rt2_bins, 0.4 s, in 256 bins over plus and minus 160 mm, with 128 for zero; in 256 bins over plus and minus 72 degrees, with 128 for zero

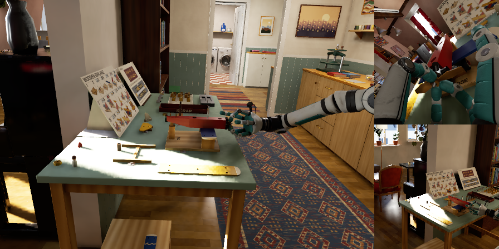R 715 -526 90, 98 19 5, 3 11 -99, 11, tips 0 -14 132, 89 -29 145, 7 10 132, -8 11 132, -89 -29 145. Base. Camera 920 520 455, -2 -94 -34, -100 1 4

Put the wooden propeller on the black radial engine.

0 128 128 128 128 128 128 230 128 125 128 130 127 127 130 131 128 127 130 128 126 127 127 128 128 128
